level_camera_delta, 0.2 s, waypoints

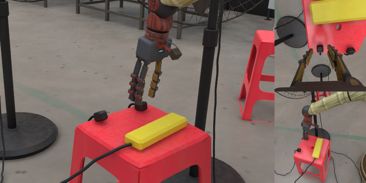R 41 441 1072, -13 98 12, -71 0 -70, 57. Camera 962, 2 38 93, 100 -5 0

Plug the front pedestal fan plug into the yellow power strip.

R497520503501499500500
